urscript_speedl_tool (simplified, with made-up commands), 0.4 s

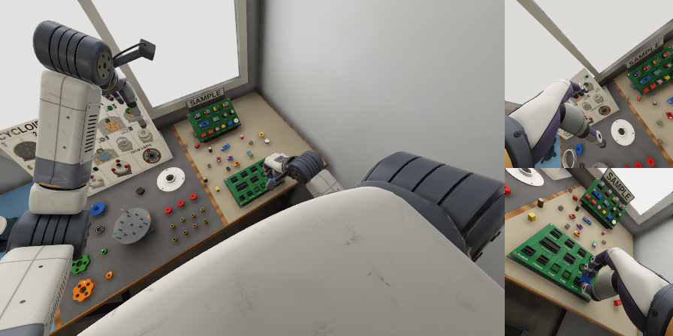R 75 630 343, 0 100 0, -55 0 83, 11, tips 15 33 124, 24 59 125, 6 60 125, -10 43 56, -22 41 51. L -313 355 396, 0 100 0, 53 0 -85, 96, tips 15 12 123, 21 -106 124, 4 -106 125, -13 -107 122, -28 -104 102. Base. Camera 690, 0 86 52, 100 0 0

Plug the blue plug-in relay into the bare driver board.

right: speedl(in_tool([0.003, -0.002, 0.011, 0.00, 0.01, 0.04]), a=5)
right: rq_move(255)
right: set_thumb([0.000, 0.000, 0.000])
right: set_index([0.000, 0.000, 0.000])
right: set_middle([0.000, 0.000, 0.000])
right: set_ring([0.000, 0.000, 0.000])
right: set_little([0.000, 0.000, 0.000])
left: speedl(in_tool([0.000, 0.000, 0.000, 0.00, 0.00, 0.00]), a=5)
left: rq_move(0)
left: set_thumb([0.000, 0.000, 0.000])
left: set_index([0.000, 0.000, 0.000])
left: set_middle([0.000, 0.000, 0.000])
left: set_ring([0.000, 0.000, 0.000])
left: set_little([0.000, 0.000, 0.000])
set_base([0.000, 0.000, 0.000])
